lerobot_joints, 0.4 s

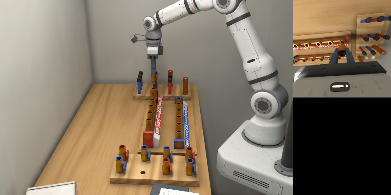R joints 1 23 93 0 64 -34, 603 -14 202, 0 0 -100, 54 -84 0, 23. Torso joints 473. Base. Camera -246 1136 749, 55 -71 -43, -80 -61 -2
{"j1.pos": 1.5, "j2.pos": 23.5, "j3.pos": 92.7, "j4.pos": 0.1, "j5.pos": 63.7, "j6.pos": -33.9, "grip.pos": 21, "t1.pos": 472.9, "forward.pos": 0.0, "left.pos": 0.0, "turn_left.pos": 0.0}

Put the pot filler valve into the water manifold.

{"j1.pos": 1.5, "j2.pos": 23.7, "j3.pos": 93.1, "j4.pos": 0.0, "j5.pos": 62.9, "j6.pos": -33.9, "grip.pos": 14, "t1.pos": 472.9, "forward.pos": -0.1, "left.pos": 0.0, "turn_left.pos": 0.0}
